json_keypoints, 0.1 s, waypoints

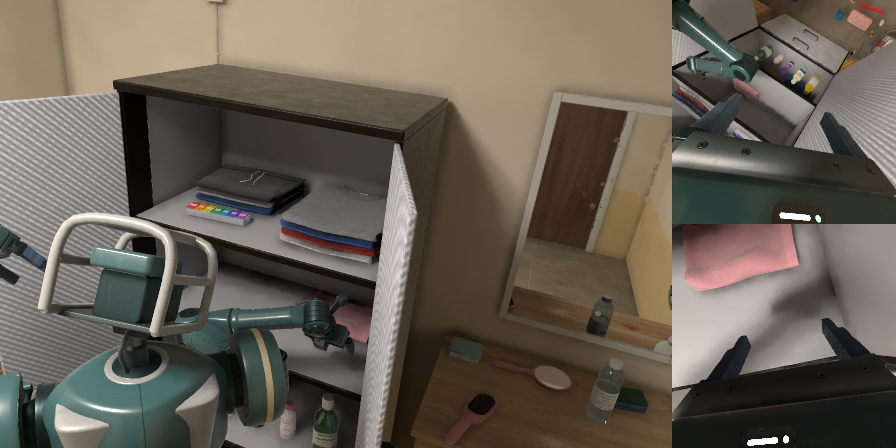R 321 -500 916, 41 -43 -80, -73 -69 0, 100. L 363 187 1213, 11 -62 -78, 61 66 -44, 110. Camera -732 6 1799, 83 -38 -41, -38 -92 8
{"right": {"points": [271.1, -448.0, 1011.4, 364.5, -458.9, 915.7, 277.2, -541.5, 915.4]}, "left": {"points": [350.5, 261.5, 1306.2, 403.1, 230.2, 1184.2, 323.7, 144.5, 1241.2]}}

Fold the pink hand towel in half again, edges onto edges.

{"done": true}
